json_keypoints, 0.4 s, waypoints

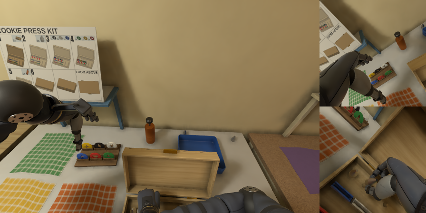R 304 62 61, 0 0 -100, 98 17 0, 10, tips 18 28 124, 16 61 125, 7 45 63, -10 43 56, -22 42 51. L 427 242 353, 0 0 -100, -100 0 0, 96, tips 15 12 123, 21 -106 124, 4 -106 125, -12 -107 122, -28 -104 102. Base. Head 1 38. Camera 136 3 688, 79 2 -62, 3 -100 0
{"right": {"points": [303.3, 61.4, 180.5, 289.0, 59.0, 60.5, 318.4, 64.2, 60.6], "thumb": [17.8, 28.4, 123.8], "index": [16.2, 61.4, 124.9], "middle": [6.7, 45.2, 62.5], "ring": [-10.4, 43.1, 55.7], "little": [-21.9, 41.5, 51.1]}, "left": {"points": [427.0, 242.1, 473.3, 368.9, 242.0, 353.4, 484.9, 242.1, 353.3], "thumb": [15.1, 12.0, 123.1], "index": [21.1, -105.7, 124.2], "middle": [4.0, -106.2, 125.3], "ring": [-12.5, -106.9, 121.5], "little": [-28.1, -104.4, 102.2]}, "base": [0.0, 0.0, 0.000], "head": [0.026, 0.667]}

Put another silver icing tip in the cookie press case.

{"right": {"points": [304.3, 60.6, 177.8, 294.9, 59.4, 57.8, 314.6, 62.9, 57.9], "thumb": [18.8, 45.4, 118.8], "index": [18.2, 46.7, 119.6], "middle": [6.6, 45.2, 62.4], "ring": [-10.7, 43.5, 55.5], "little": [-21.3, 41.0, 51.6]}, "left": {"points": [426.9, 241.6, 473.6, 368.8, 241.6, 353.6, 484.8, 241.6, 353.6]}}
